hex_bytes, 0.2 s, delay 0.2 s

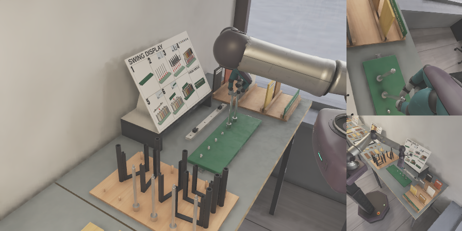R 249 599 1139, -31 95 -2, 95 31 7, 0, tips 15 36 124, 16 57 125, 7 45 63, -10 43 56, -22 42 51. Base. Camera 773, 1 53 85, 100 -1 0

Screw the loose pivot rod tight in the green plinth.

7F280180D7F1943BDCFEE800800800800800800800800800800800800800800800800800800
